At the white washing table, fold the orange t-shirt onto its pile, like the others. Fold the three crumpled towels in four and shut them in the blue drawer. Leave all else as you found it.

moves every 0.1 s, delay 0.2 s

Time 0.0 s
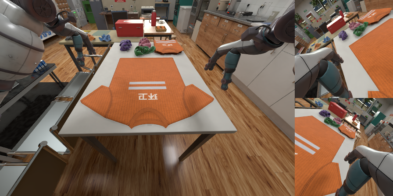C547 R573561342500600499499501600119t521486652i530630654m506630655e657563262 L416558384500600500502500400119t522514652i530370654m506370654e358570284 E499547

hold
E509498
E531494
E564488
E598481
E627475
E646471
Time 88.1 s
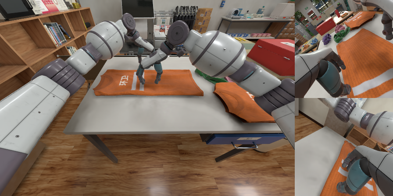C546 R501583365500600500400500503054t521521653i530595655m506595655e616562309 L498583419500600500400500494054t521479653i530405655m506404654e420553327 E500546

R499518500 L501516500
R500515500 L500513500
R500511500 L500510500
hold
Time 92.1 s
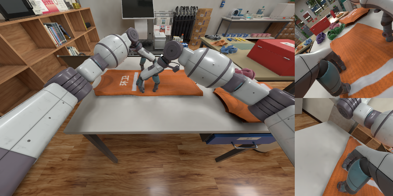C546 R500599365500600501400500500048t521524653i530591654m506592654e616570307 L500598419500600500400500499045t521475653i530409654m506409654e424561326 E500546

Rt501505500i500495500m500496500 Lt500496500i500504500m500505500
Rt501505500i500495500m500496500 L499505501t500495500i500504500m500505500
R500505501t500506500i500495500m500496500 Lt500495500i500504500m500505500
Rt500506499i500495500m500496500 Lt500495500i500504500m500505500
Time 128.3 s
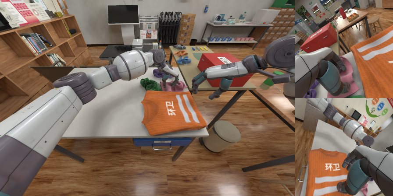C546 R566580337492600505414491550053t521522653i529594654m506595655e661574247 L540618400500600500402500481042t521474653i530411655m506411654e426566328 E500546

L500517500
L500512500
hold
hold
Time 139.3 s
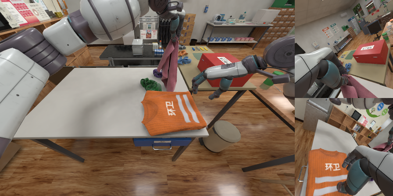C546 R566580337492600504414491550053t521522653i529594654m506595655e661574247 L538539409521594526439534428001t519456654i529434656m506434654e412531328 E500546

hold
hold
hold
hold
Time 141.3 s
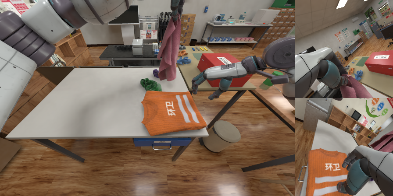C546 R566580337492600504414491550053t521522653i529594654m506595655e661574247 L534513408526588541453548426001t519455654i529434656m506433654e408522326 E500546

L476487490503494499500e481495492
L471489488503494499500e477499490
L467489488503494499500e473498488
L465493487502494499500e471498487
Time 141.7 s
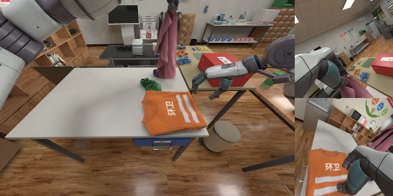C546 R566580337492600505414491550053t521522653i529594654m506595655e661574247 L527506405525585547460553425001t519455654i529434656m506433654e402520324 E500546

L466495487502494499500
L467497488502495499500
L469499490501495500500
L469500491500495500500
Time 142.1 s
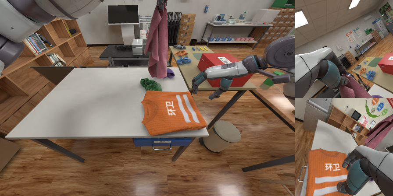C546 R566580337492600505414491550053t521522653i529594654m506595655e661574247 L513503400522582552468557424001t519455654i529434656m506433654e391520319 E500546

L470500491500495500500e477498486
L470500491500495500500
L470499492500495500500
L469500492499496500500
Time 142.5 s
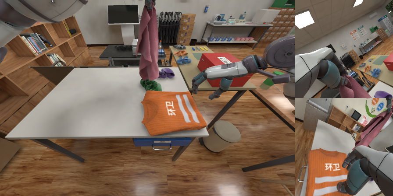C546 R566580337492600505414491550053t521522653i529594654m506595655e661574247 L500503396519581555473558423001t518455653i529434656m506433654e381521313 E500546

L469501492499496501500
L469501493499495501500
L469501493500495500500e480500484
L469501493500496500500e479500482
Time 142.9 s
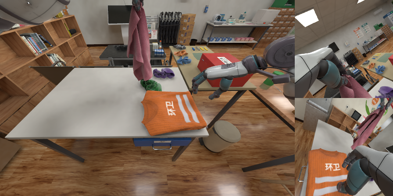C546 R566580337492600505414491550053t521522653i529594654m506595655e661574247 L487503393516582555478558421001t518455653i529434656m506433654e373522307 E500546

L469501493500496500500e480501482
L471501494500496500500e482502484
L475502495500496500500
L481501496500497500500
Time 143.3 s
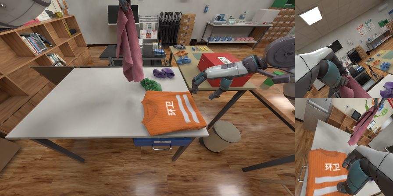C546 R566580337492600505414491550053t521522653i529594654m506595655e661574247 L475503390512582556483558420001t518455653i529434656m506433654e365522300 E500546

L487501497
L494500499499499501500
L498501500
hold
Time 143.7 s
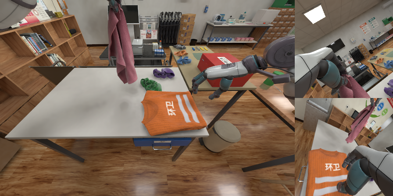C546 R566580337492600505414491550053t521522653i529594654m506595655e661574247 L466504388510581557486558420001t518455653i529434656m506433654e359524295 E500546

hold
hold
hold
hold
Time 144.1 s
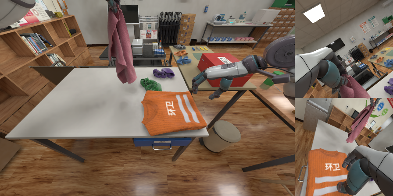C546 R566580337492600504414491550053t521522653i529594654m506595655e661574247 L466504388509582556486557419001t518455653i529434656m506433654e359523295 E500546

B500504500
B500509500
B500515500
B500521500
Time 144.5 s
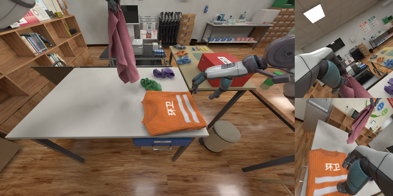C546 R566580337492600505414491550053t521522653i529594654m506595655e661574247 L466504388509582556486557419001t518455653i529434656m506433654e359523295 E500546

B500526500
B500530500
B500533500
B500536500
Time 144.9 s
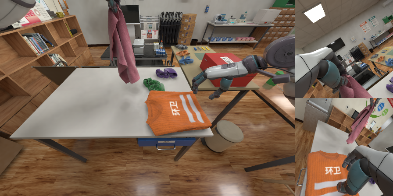C546 R566580337492600505414491550053t521522653i529594654m506595655e661574247 L466504388509582556486557419001t518455653i529434656m506433654e359523295 E500546

B500538500
B500539500
B500539500
B500537500
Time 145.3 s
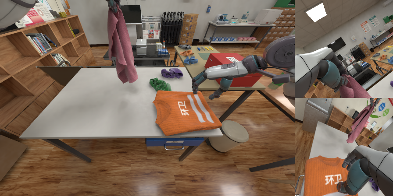C546 R566580337492600504414491550053t521522653i529594654m506595655e661574247 L466504388509582556486557419001t518455653i529434656m506433654e359523295 E500546

B500535500
B500532500
B500529500
B500524500
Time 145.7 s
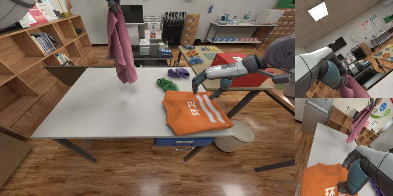C546 R566580337492600505414491550053t521522653i529594654m506595655e662574247 L466504388509582556486557419001t518455653i529434656m506433654e360523295 E500546

B500519500
B500514500
B500508500
hold
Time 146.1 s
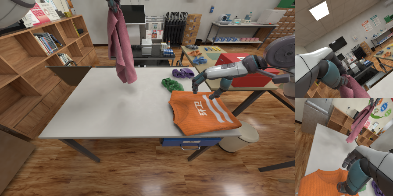C546 R566580337492600505414491550053t521522653i529594654m506595655e662574247 L466504388510582556486557419001t518455653i529434656m506433654e360523295 E500546

hold
hold
hold
hold
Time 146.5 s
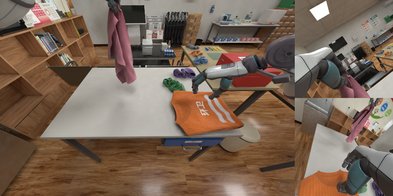C546 R566580337492600505414491550053t521522653i529594654m506595655e661574247 L466504388510582556486557419001t518455653i529434656m506433654e360523295 E500546

hold
hold
hold
hold
